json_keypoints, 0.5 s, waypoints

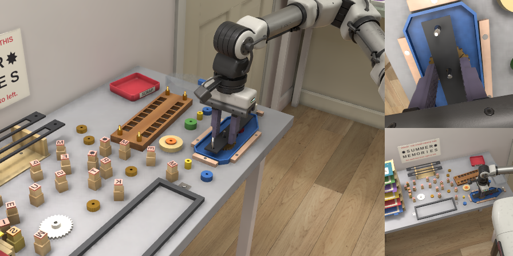R 585 159 28, 0 0 -100, 98 20 0, 30. Camera 60 888 602, 55 -65 -53, -74 -67 5
{"arm": {"points": [584.8, 158.7, 148.5, 560.2, 153.9, 28.5, 609.6, 164.1, 28.5]}}

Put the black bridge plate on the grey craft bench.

{"arm": {"points": [589.4, 160.7, 193.3, 567.9, 156.7, 73.2, 611.6, 165.2, 73.4]}}
